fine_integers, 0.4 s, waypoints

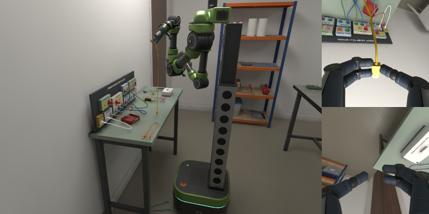R 251 -519 1052, 9 -28 -95, 85 52 -7, 26, tips 0 -22 130, 12 21 131, -12 21 131. L 415 116 1422, 62 35 -70, -23 94 26, 10, tips 0 16 129, 12 -12 130, -12 -12 130. Base. Camera -20 1548 1544, 23 -90 -37, -97 -25 0
25089,-51864,105205,14114,25391,-3011,2610,0,-2206,12969,1151,2105,13085,-1152,2122,13071,41501,11569,142156,-1547,23846,4308,1027,0,1556,12944,1152,-1211,13002,-1152,-1151,13015,0,0,0

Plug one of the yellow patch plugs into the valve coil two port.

25053,-51829,105230,14116,25394,-3006,2608,0,-2083,12887,1151,2140,13118,-1152,2178,13076,41499,11570,142157,-1546,23849,4312,0,0,556,12443,1151,-126,12269,-1151,-252,12518,4,-39,-2
